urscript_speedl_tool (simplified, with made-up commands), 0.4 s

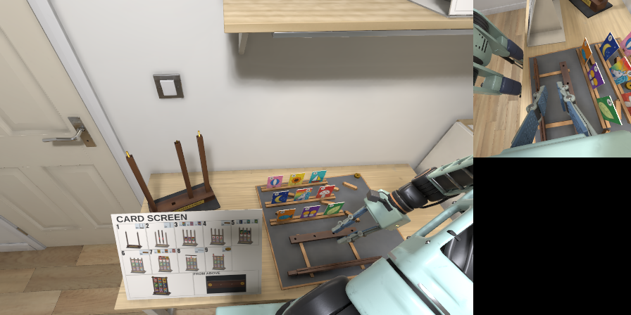R 334 691 329, -58 81 -8, -19 -4 98, 25. Base. Camera 830, 0 72 69, 100 0 0

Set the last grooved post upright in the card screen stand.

speedl(in_tool([-0.198, -0.101, -0.032, 0.00, 0.46, 0.09]), a=5)
rq_move(208)
set_base([0.000, 0.000, 0.000])
